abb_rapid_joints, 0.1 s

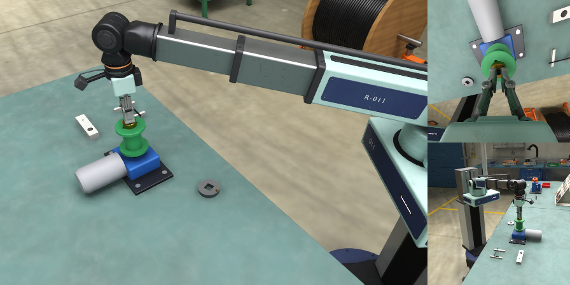R joints 10 99 150 151 0 -99 150, 790 -130 182, 0 0 -100, 34 -94 0, 8. Torso joints 655. Base. Camera 602 641 755, -3 -75 -66, -100 5 0
MoveAbsJ [9.9,99.4,150.1,150.8,-0.2,-99.3,150.4], vmax, fine, tool0;
g_MoveTo 7.8;
Set_torso [655.0];
Set_base [0.0,0.0,0.0];

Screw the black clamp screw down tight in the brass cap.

MoveAbsJ [10.0,99.4,150.1,150.8,0.3,-99.3,150.9], vmax, fine, tool0;
g_MoveTo 22.0;
Set_base [-0.1,0.2,0.0];
